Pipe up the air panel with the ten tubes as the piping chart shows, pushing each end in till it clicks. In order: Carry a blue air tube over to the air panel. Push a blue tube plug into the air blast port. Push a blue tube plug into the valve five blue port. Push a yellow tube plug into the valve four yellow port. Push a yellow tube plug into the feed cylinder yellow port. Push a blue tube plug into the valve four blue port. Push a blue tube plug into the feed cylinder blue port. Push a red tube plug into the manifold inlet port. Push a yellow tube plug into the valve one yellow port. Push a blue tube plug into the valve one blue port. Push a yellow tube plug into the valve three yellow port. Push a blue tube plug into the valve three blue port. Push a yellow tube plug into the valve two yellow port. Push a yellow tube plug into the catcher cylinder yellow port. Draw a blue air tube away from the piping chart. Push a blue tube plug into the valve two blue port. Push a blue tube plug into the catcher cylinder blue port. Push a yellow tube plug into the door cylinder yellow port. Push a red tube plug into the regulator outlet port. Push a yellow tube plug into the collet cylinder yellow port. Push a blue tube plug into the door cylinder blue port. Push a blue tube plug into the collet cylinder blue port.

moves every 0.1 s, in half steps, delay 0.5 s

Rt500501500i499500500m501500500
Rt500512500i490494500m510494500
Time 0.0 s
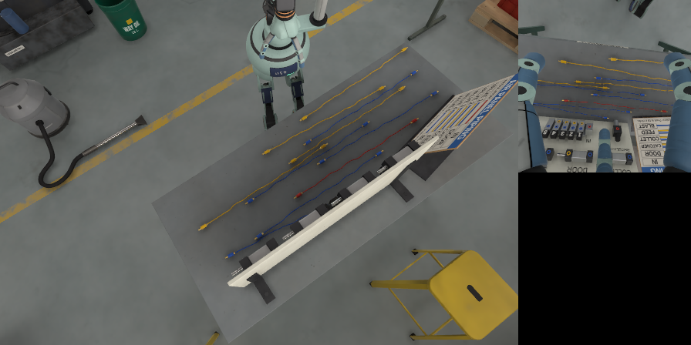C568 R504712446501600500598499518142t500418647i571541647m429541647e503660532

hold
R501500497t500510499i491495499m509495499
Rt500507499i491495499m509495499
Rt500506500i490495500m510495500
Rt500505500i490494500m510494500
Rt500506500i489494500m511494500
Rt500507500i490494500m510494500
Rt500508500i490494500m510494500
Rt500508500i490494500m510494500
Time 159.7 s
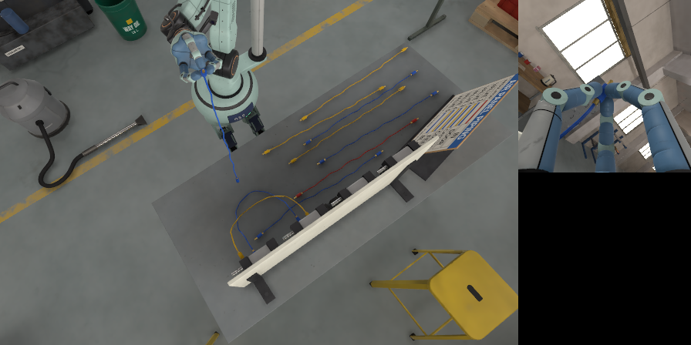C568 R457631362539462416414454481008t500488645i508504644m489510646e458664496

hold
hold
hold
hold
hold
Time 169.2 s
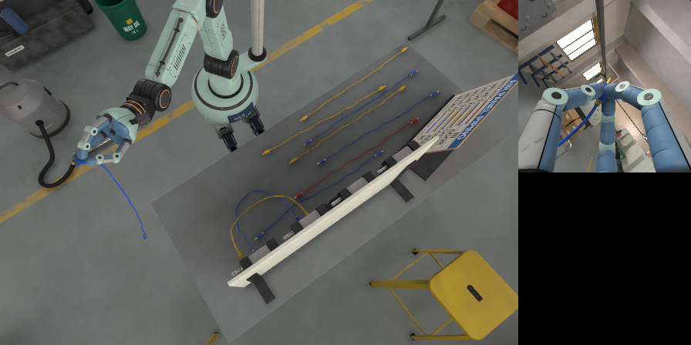C568 R394642318468462413426454548006t500489645i507503643m491511646e444662453

R527520522500498500500
R544534535500496500500
R556542546500496500500t500504498i499500499m503496498
R569542552499494498500t500505498i498499499m504496498
R578540553502494499500t500506497i497498498m505495497
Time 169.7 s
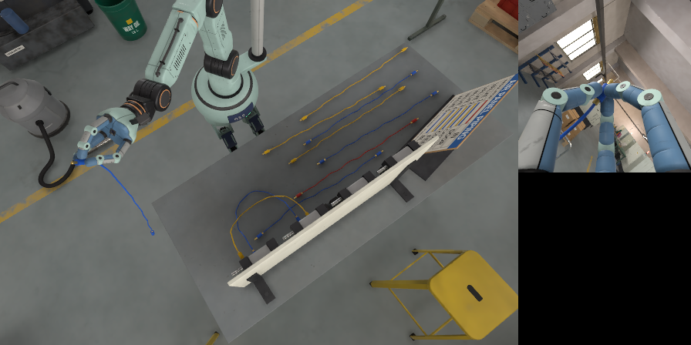C568 R394642318467462413426454548007t500488646i507504644m489510646e444662454

R584536551502494499500t500507497i497498499m507494497
R587532548504492499500t500507496i496498498m508494496
R590528545504490499500t500508496i496498498m509493495
R594526543504490501500
R594528539504486501500i497498498
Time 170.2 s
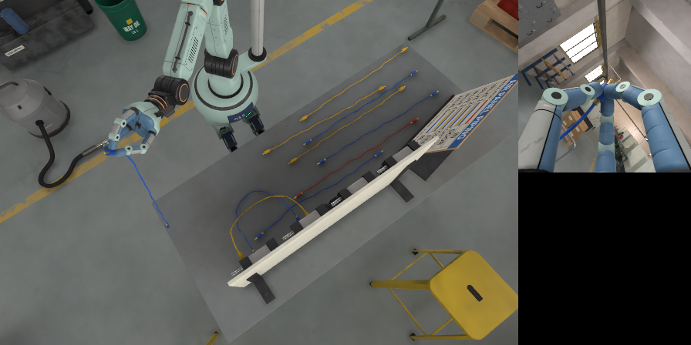C568 R406651328470462412424454546007t500489645i507504644m490511646e448660465

R593530535504484499500i496498497m507492495
R592534531504482499500
R593538529504480501500t500504499i496497498m505492496
R591544523504476501500t500497503i505502504m496498502
R590550521506476500500t500497502i503502503m498499501
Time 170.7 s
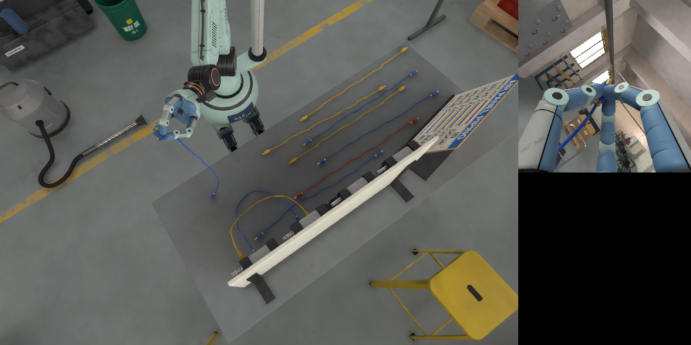C568 R430660341476465409421453539004t500490645i505503643m491511646e447660481

R584558517508476499500i503502503m498501503
R582564511508476499500t500502500i499500500m501500500
R553544505506484500500t500499501i501501501m498501501
R522518501t500503499i496498498m503498498
Rt500499501i501500501m500500501
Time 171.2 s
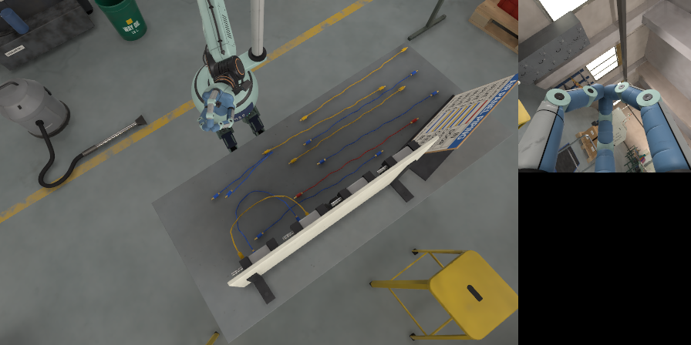C568 R456670349492468406415453523000t500491645i506504644m493505644e439660486

R500498500500498500500t500499500
hold
R500500500
R500500500
R500504500t500493500i506504500m494503500
